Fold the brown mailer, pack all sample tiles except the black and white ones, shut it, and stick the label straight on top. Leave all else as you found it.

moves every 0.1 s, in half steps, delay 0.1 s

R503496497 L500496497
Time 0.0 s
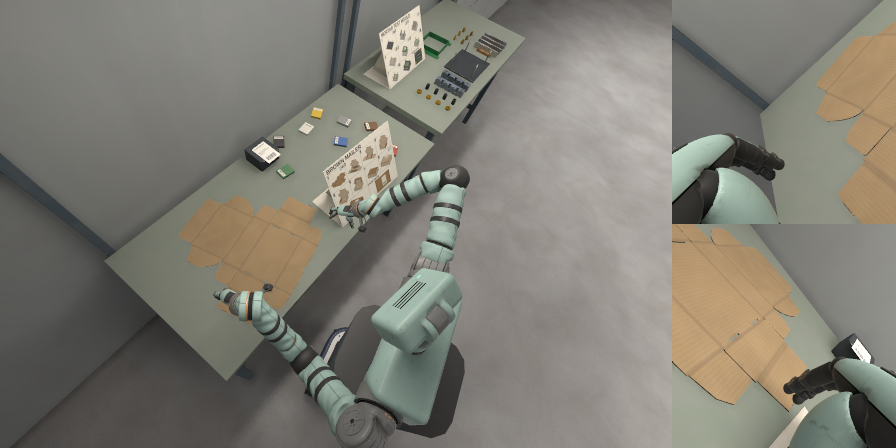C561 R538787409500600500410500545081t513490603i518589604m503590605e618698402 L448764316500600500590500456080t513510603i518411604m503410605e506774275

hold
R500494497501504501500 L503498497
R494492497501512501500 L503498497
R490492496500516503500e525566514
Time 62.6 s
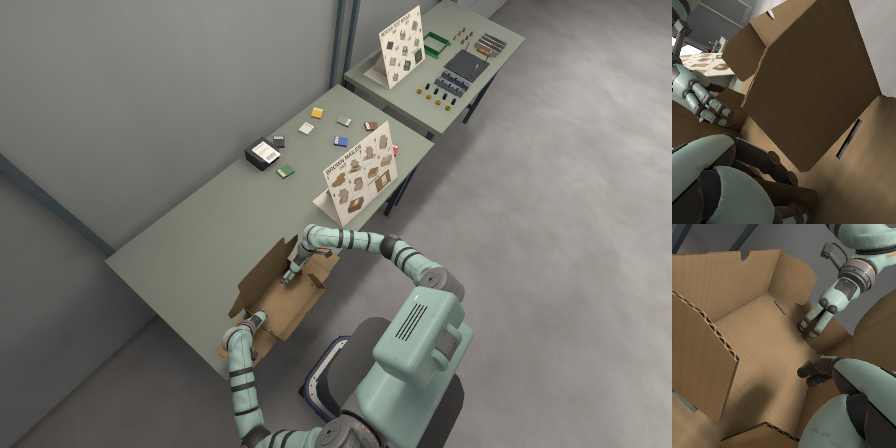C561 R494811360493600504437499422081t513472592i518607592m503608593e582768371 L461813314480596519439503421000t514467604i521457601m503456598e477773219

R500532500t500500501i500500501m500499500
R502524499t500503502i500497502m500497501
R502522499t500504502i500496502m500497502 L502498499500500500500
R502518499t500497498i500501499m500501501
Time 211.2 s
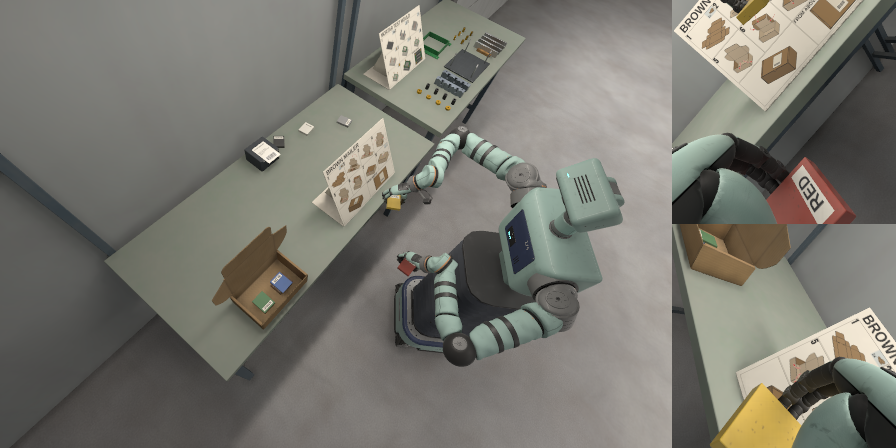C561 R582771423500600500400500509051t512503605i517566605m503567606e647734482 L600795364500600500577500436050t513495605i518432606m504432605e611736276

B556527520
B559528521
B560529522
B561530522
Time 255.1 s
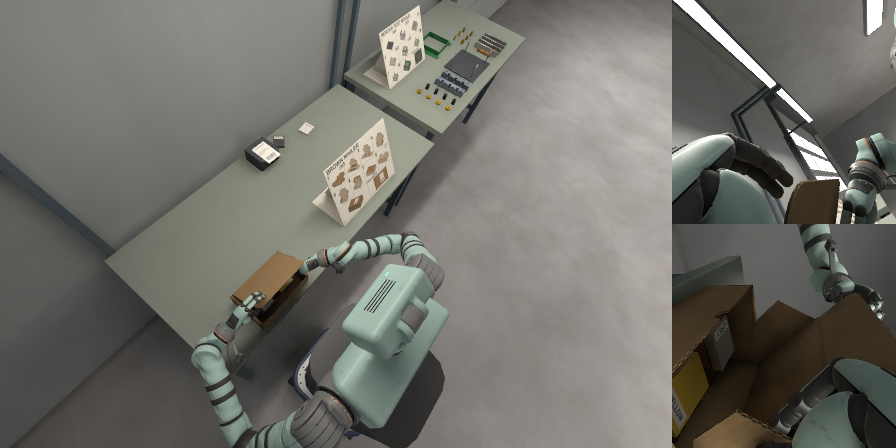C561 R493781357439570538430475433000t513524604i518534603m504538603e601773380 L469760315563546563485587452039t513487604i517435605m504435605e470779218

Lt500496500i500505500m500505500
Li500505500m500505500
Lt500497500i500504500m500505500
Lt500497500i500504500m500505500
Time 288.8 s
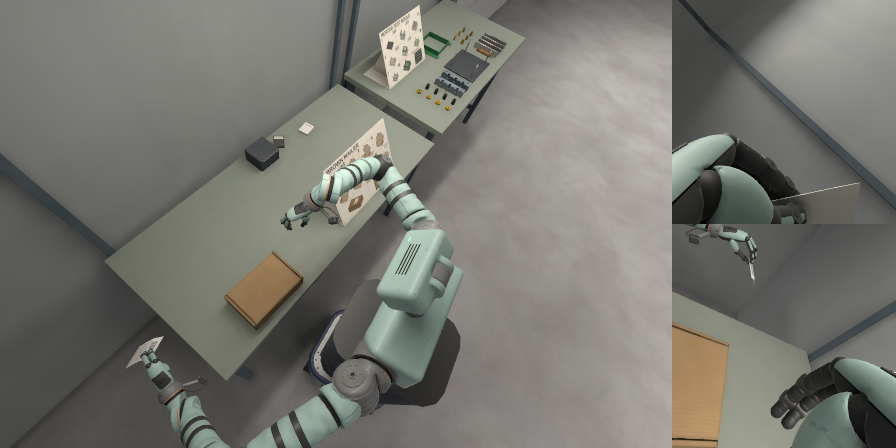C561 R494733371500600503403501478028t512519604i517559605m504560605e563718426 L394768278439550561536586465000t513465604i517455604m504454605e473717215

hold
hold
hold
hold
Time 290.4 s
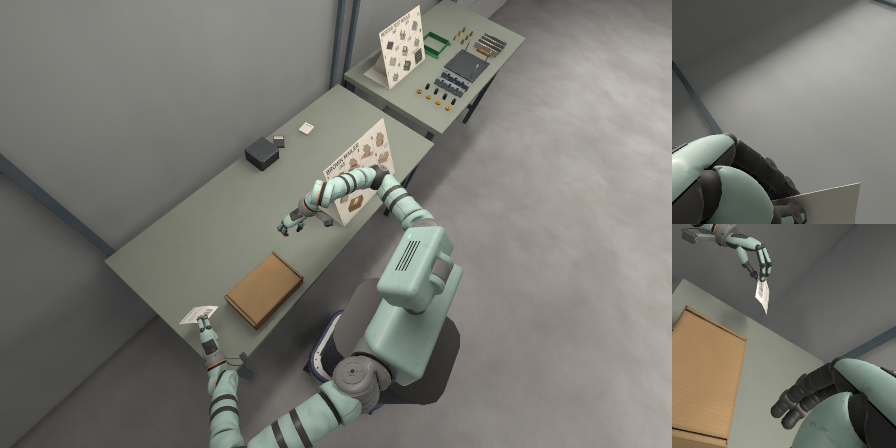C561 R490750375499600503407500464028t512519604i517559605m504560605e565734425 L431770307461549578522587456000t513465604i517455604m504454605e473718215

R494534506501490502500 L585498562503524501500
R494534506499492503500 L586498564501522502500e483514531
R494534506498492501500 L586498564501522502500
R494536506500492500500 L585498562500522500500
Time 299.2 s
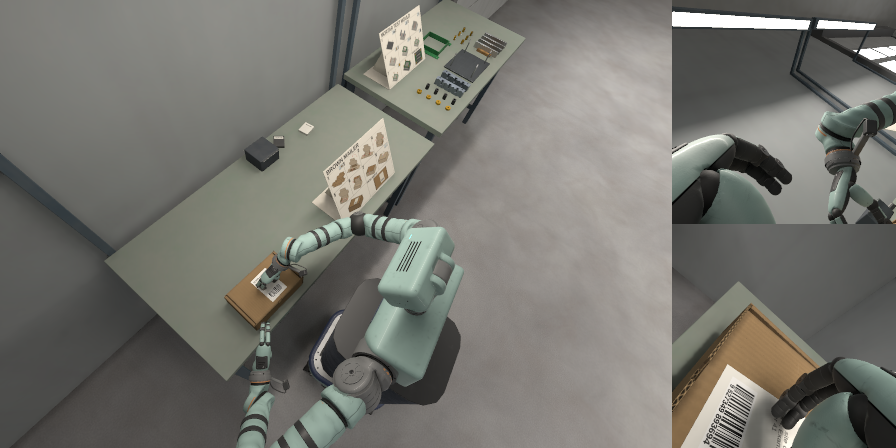C561 R471796343495600501419496442028t512519604i517560605m504560605e552766395 L475772295495547588503588453050t512492604i517430605m503429605e482713205

R500500500507500492500 L500496500
R505484497500500500500
R520478486496500505500
R541484471
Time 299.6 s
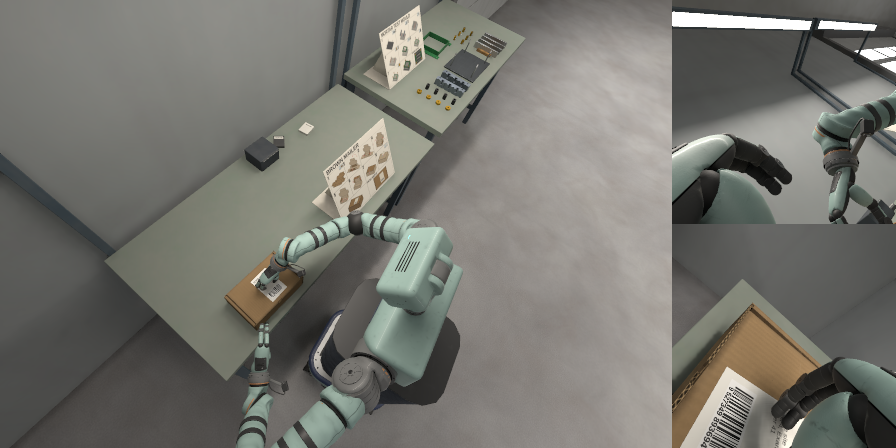C561 R472794341497600502419499442028t513519604i517560605m504559605e551764395 L474772295496547588503588453050t512492604i517430605m503429605e482713205

R545502469499500503500
R527520482496500505500
R510522494496500505500
R503510501
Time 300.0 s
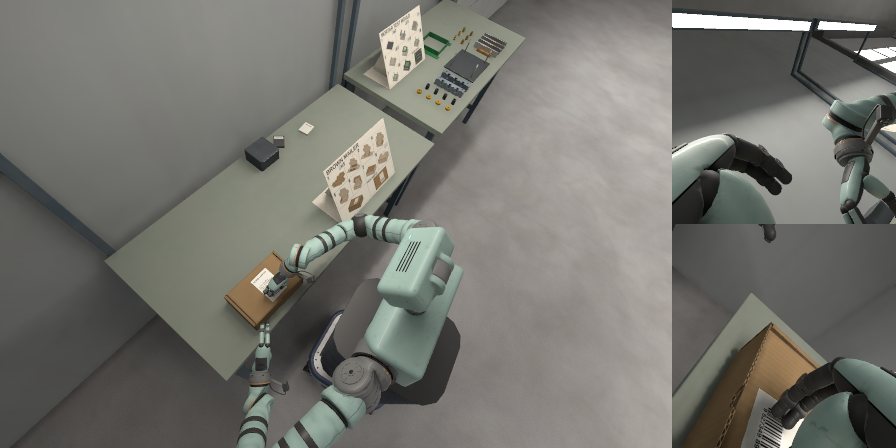C561 R478796337494600500419495442028t512519604i517560605m504560605e555769395 L475772295495547588502588453050t512492604i517430605m503429605e482713205

R500508500502500496500
R498508501506500490500
R498506501507500489500 L500498500
hold
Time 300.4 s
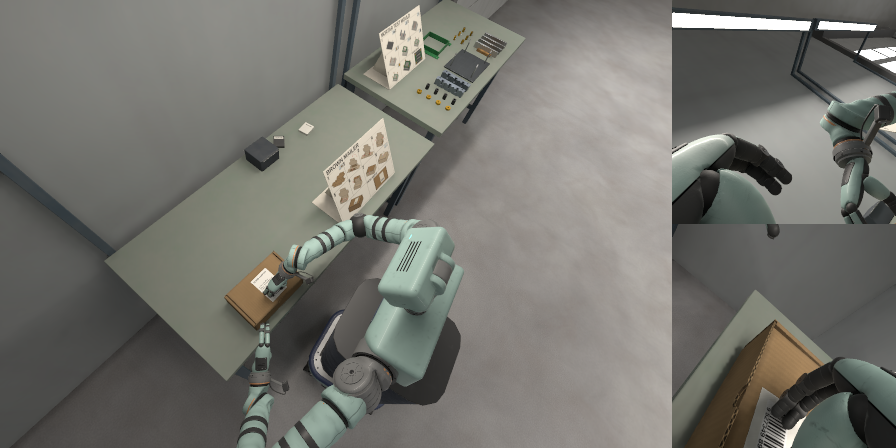C561 R478796337500600503419502442028t512519604i517559605m504559605e552766394 L475772295495547588503588453050t512492604i517430605m503429605e482713205

hold
Ri501501501
hold
Rm500501501
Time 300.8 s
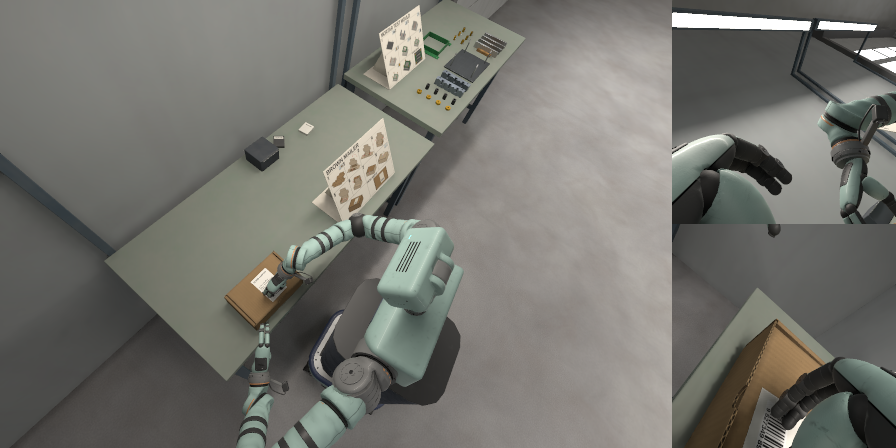C561 R478796337500600503418502442028t513519604i518559605m504559605e552766394 L475772295495547588503588453050t512492604i517430605m503429605e482713205

hold
R503496501500500500500t500494500i500508501m500507500
R505476501499500503500t500489500i500515500m500514500
R517456506498500504500i500515500
R540448516i500506500m500506500
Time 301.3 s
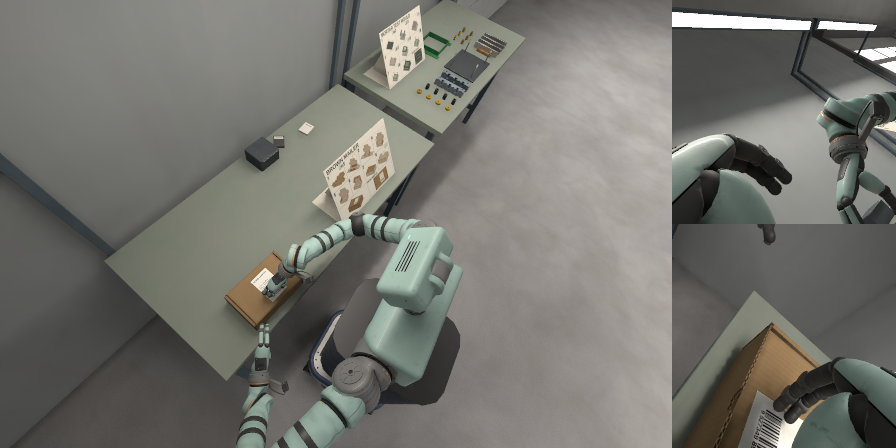C561 R479792337498600502418500442048t513511605i518572606m504571605e553765396 L474772295496547588503588453050t512492604i517430605m503429605e482713205

R559450526498500501500i500499500m500501500
R574454531m500499500
R581456536e547490549
R580458539m500499500
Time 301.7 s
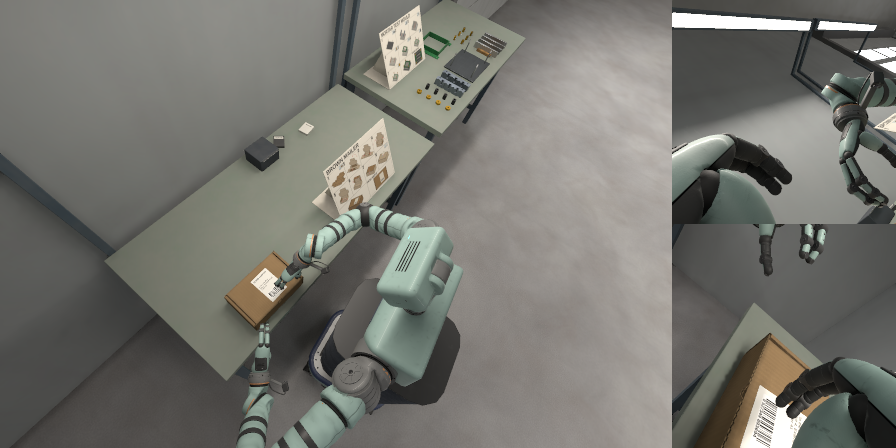C561 R494781344496600502418498442051t513508604i518571606m504571605e562763407 L475772295495547588503588453050t512492604i517430605m503429605e482713205

R579458537
R581458536
R563468528
R531484514
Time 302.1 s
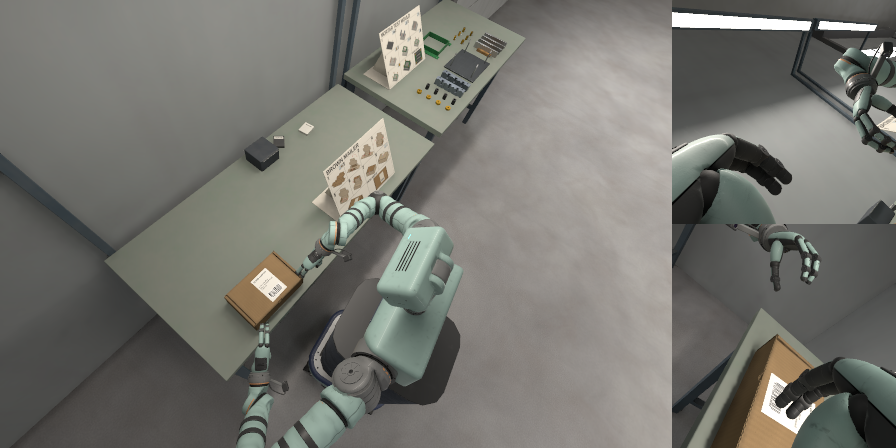C561 R510773351496600502418498442050t513508604i518571606m504571605e572758417 L475772295495547588503588453050t512492604i517430605m503429605e482713205

hold
hold
hold
hold
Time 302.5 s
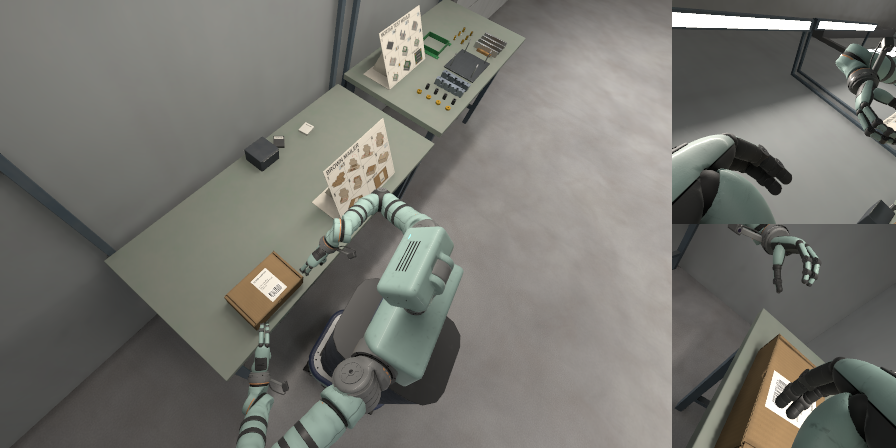C561 R511773352497600502418499442050t513508604i518571606m504571605e573757418 L474772295495547588503588453050t512492604i517430605m503429605e482713205

hold
hold
hold
hold
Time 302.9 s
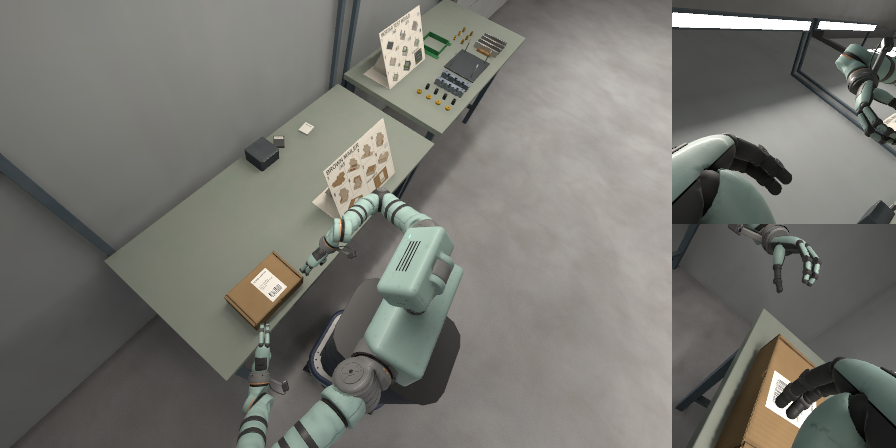C561 R511773352497600502418499442050t513508604i518571606m504571605e573757418 L475772295495547588503588453050t512492604i517430605m503429605e482713205

hold
hold
hold
hold
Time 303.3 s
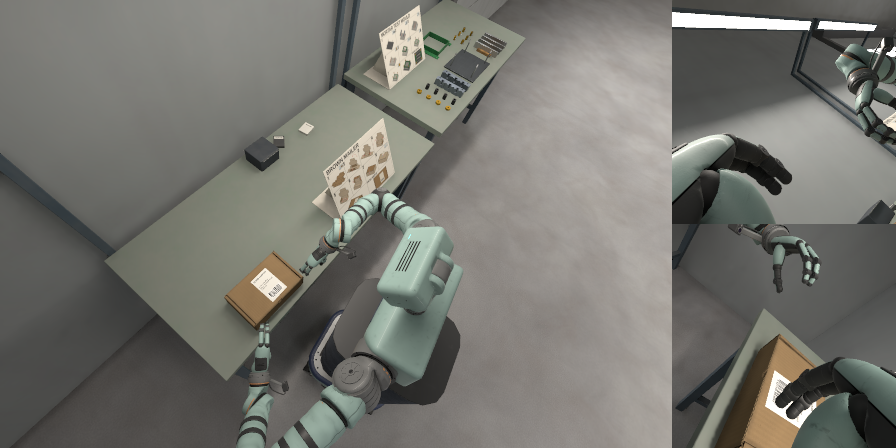C561 R511773352497600502418499442050t513508604i518571606m504571605e573757418 L474772295495547588503588453050t512492604i517430605m503429605e482713205

done
